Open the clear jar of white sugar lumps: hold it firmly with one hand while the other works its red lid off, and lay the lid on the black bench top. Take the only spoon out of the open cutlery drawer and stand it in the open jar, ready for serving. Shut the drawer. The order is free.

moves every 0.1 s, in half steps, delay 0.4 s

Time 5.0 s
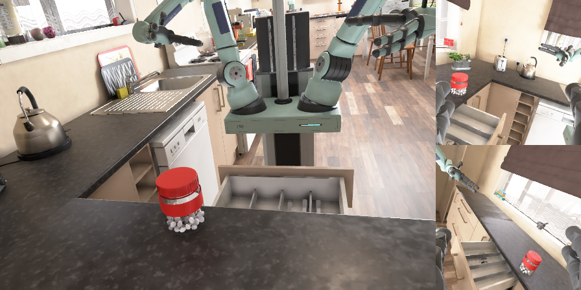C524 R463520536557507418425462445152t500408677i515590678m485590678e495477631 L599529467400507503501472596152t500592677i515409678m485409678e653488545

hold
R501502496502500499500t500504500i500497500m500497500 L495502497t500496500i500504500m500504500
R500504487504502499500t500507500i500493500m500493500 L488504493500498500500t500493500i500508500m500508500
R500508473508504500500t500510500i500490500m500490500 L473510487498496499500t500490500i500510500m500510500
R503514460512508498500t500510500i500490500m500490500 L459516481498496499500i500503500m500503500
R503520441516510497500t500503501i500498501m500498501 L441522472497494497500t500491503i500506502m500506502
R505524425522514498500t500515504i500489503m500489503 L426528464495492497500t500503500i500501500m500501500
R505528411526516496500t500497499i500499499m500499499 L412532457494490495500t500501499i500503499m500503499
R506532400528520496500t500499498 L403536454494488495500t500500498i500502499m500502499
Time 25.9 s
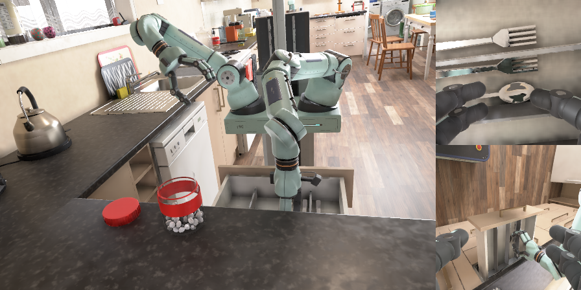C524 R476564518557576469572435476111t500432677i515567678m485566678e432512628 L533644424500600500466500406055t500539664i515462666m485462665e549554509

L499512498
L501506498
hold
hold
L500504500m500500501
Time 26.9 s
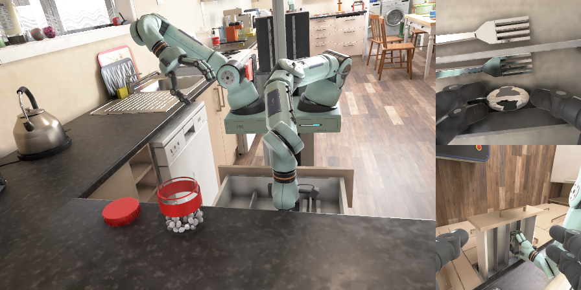C524 R476564518557576469572435476111t500432677i515567678m485566678e432512628 L531650421500600500466500406055t500539664i515462666m485462665e551561506

L500504500i500504499m500504499
Li500504500m500504500
L500502500t500499500
Lt500501502i500501499m500502499
R500500500 Lt500497502i500502499m500503499
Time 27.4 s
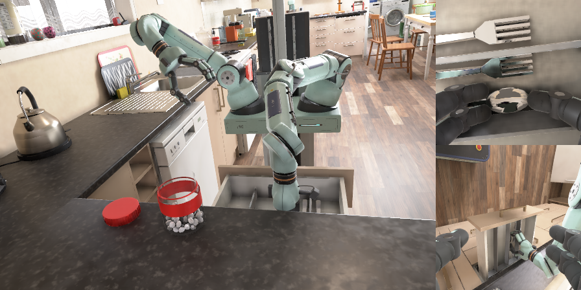C524 R476564518557576469572435476111t500432677i515567678m485566678e432512628 L531651421500600500466500406045t500535658i515467660m485467660e551562506

Lt500495500i500503498m500505498
hold
Lt500494496i500503499m500506498
hold
hold
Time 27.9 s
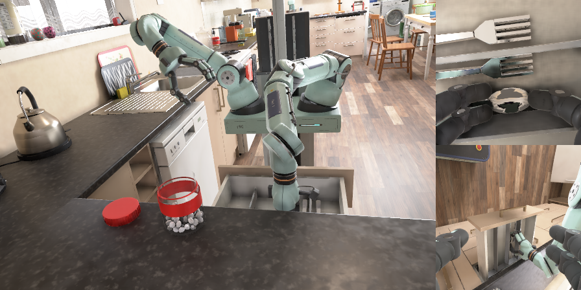C524 R476564518557576469572435476111t500432677i515567678m485566678e432512628 L531651421500600499466499406043t500535661i515471659m485468660e551562506

L500502500m500507498
hold
hold
Rt500506500i500498500m500498500 L500500500
Rt500509500i500495500m500494500 L500496500
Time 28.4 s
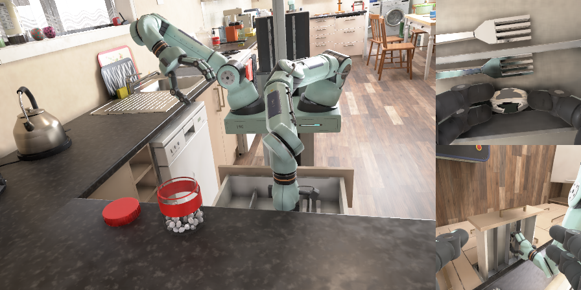C524 R476564518557576469572435476111t500432677i515567678m485566678e432512628 L531651421500600500466500406041t500535659i515474658m485468660e551562506

Rt500512500i500491500m500491500 L501488502498500501500
Ri500489500m500489500 L501478504496500501500
Rt500505500i500489500m500489500 L500466506489500503500
Rt500503500i500489500m500488500 L501456510483500505500
Rt500504500i500489500m500488500 L505446515481500506500e463432563
